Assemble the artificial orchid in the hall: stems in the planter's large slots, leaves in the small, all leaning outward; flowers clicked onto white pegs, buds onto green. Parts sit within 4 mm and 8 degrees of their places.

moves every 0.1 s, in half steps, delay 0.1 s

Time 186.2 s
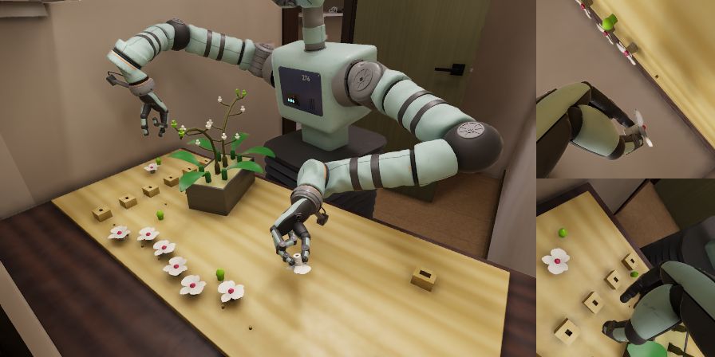C530 R418573451483592465559538571017t513519605i512561605m506536562e426514519 L512593346521515403598492520002t513471604i513449605m506462553e591555374

L487466514467510487500
L487468514465510487500e484502496
L485468515465510487500
L485468515466510489500
L485466515464510490500
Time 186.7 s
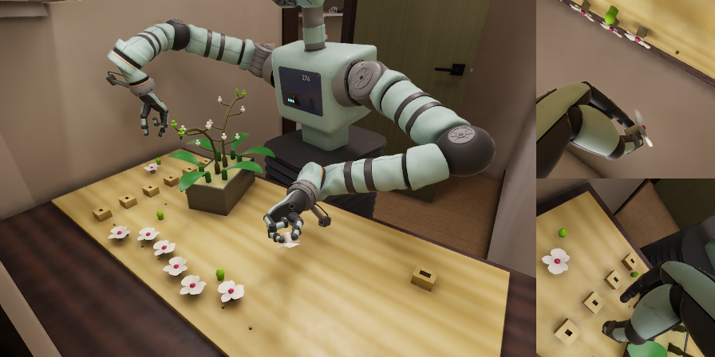C530 R418573451483592465559538571017t513519605i512561605m506536562e426514519 L508583349511481402598485514002t513471604i513449605m506462553e588556373

L486466517464508490500
L487468518464508490500
L485468519464508490500
L484468517464508490500
L485466519464508492500
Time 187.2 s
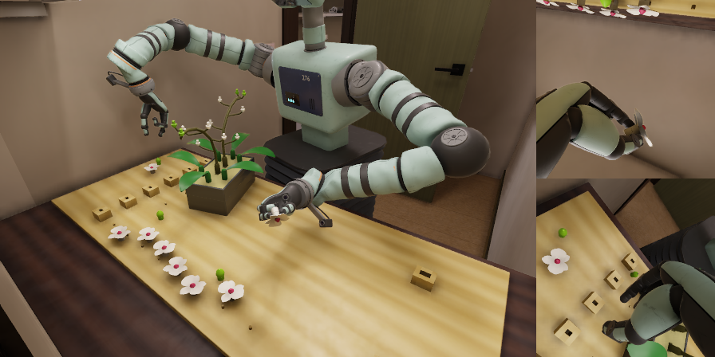C530 R418573451483592465559538571017t513519605i512561605m506536562e426514519 L503574354500449414597480512002t513471604i513449605m506462553e586556372

L485468521462508492500e484488494
L483468521462508492500
L481466522462508492500
L481468522463506494500
L481468522463506494500
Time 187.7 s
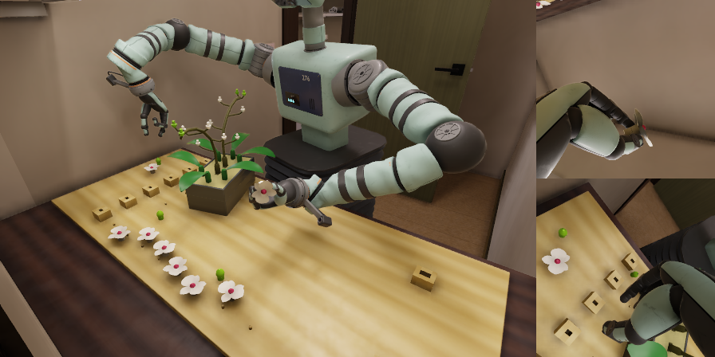C530 R417573451483592465559538571017t513519605i512561605m506536562e426514519 L498565360490423438596477513002t513471604i513449605m506462553e582553371

L482468524463506494500
L482470526463504494500
L481470528461504495500
L481470528461504495500
L479470529463502494500e478480496
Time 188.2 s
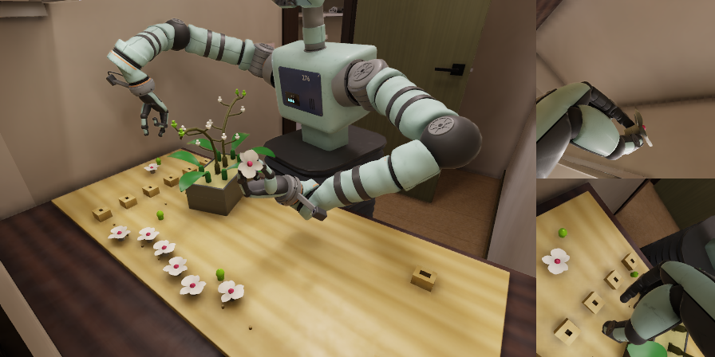C530 R418573451483592465559538571017t513519605i512561605m506536562e426514519 L492557367483406469596477517002t513471604i513449605m506462553e579550370

L480470531463500494500
L480472533461500495500
L480474533462500496500
L478474533462500496500
L477474536461500495500
